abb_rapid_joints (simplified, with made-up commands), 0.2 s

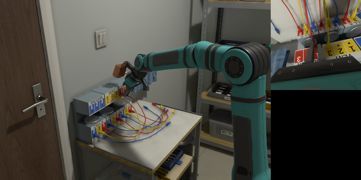R joints 3 5 103 17 42 -30, 812 8 191, 52 17 -84, -31 95 0, 12. Base. Camera -283 763 769, 74 -55 -39, -61 -79 -2
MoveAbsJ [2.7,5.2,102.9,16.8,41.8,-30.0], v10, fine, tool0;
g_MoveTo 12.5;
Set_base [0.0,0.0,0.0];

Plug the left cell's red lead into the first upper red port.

MoveAbsJ [2.6,5.5,102.7,17.0,41.3,-30.1], v10, fine, tool0;
g_MoveTo 0.5;
Set_base [-0.1,0.1,0.0];
